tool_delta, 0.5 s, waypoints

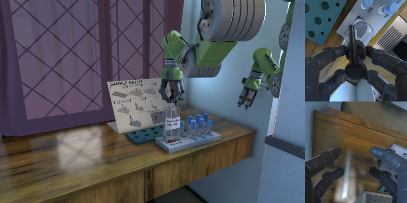R 493 285 1057, -16 98 12, -62 -1 -79, 41, tips 19 -29 146, 18 29 147, -18 29 146, -18 -29 146. L 85 227 902, 0 100 0, 91 0 -42, 23, tips 18 19 146, 18 -20 146, -18 -5 142, -18 7 142. Base. Camera 1206, 0 25 97, 100 -1 0

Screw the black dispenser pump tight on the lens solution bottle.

R500500500500500500499t500500499i500499500m500500500r500500500 L511484503500500634485t500489496i500517494m500502499r500498499 B500500500
